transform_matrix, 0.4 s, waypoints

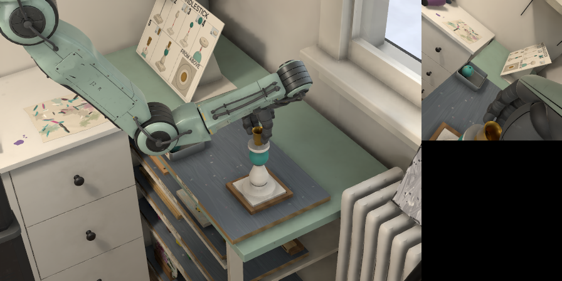R 598 -22 230, 0 0 -100, 0 100 0, 32, tips 20 31 149, 31 82 150, 8 82 150, -13 48 80. Camera -182 -1265 1356, 36 70 -62, 87 -49 -5
matrix: -1.000 -0.003 0.004 0.598 -0.003 1.000 0.001 -0.022 -0.004 0.001 -1.000 0.230; gripper: 0.032; thumb: 0.020 0.031 0.149; index: 0.031 0.082 0.150; middle: 0.008 0.082 0.150; ring: -0.013 0.048 0.080

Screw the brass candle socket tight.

matrix: -1.000 0.006 0.001 0.597 0.006 1.000 0.000 -0.021 -0.001 0.000 -1.000 0.230; gripper: 0.029; thumb: 0.020 0.034 0.149; index: 0.031 0.080 0.150; middle: 0.008 0.079 0.150
